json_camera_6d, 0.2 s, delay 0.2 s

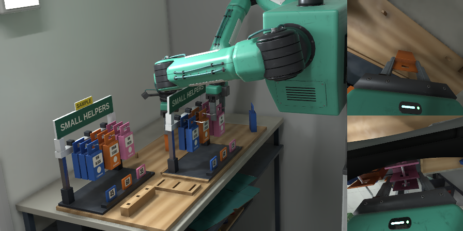R 170 -4 1827, 6 95 30, 47 -29 83, 72. L -23 54 1943, 0 95 30, 10 -30 95, 55. Base. Camera 724, -8 -95 -29
{"right": {"position": [0.170, -0.004, 1.827], "rotation": [-0.880, -0.091, 0.466, 0.472, -0.287, 0.834], "gripper": 0.072}, "left": {"position": [-0.023, 0.054, 1.943], "rotation": [-0.995, -0.032, 0.095, 0.101, -0.297, 0.949], "gripper": 0.055}, "base": [0.000, 0.000, 0.000]}

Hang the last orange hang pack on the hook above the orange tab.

{"right": {"position": [0.169, -0.010, 1.826], "rotation": [-0.880, -0.092, 0.466, 0.471, -0.288, 0.834], "gripper": 0.072}, "left": {"position": [-0.024, 0.046, 1.940], "rotation": [-0.995, -0.035, 0.094, 0.100, -0.302, 0.948], "gripper": 0.051}, "base": [0.000, 0.000, 0.000]}
